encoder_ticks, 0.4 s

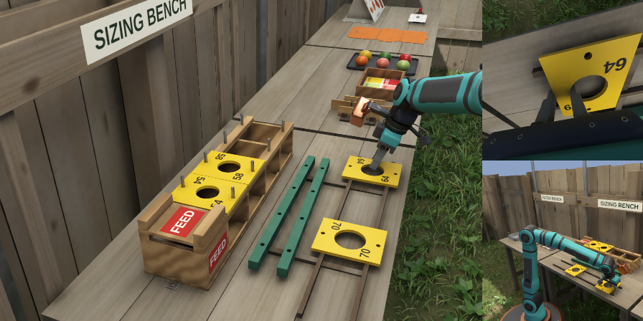R joints 38 3 110 19 59 -72, 598 -341 22, 29 14 -95, -42 91 0, 26. Camera -2 736 718, 64 -59 -50, -69 -73 -2
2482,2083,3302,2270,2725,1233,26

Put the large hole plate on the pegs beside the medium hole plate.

2476,2072,3271,2262,2763,1255,0
